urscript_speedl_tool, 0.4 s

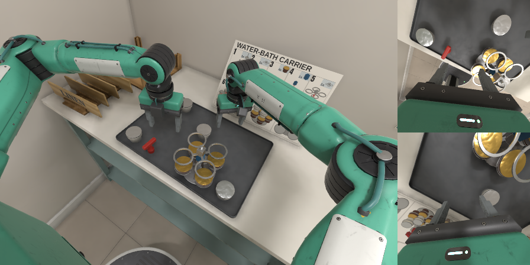R 143 514 471, 1 100 0, -98 1 -18, 76. L -81 452 394, 1 100 0, 98 -1 -22, 76. Base. Camera 628, 4 77 63, 100 -6 0

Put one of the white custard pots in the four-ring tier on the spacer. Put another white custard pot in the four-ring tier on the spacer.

speedl(in_tool([-0.070, 0.171, 0.044, 0.00, 0.00, 0.00]), a=5) # right
rq_move(79) # right
speedl(in_tool([0.070, -0.249, 0.117, 0.00, 0.00, -0.66]), a=5) # left
rq_move(80) # left
set_base([0.000, 0.000, 0.000])
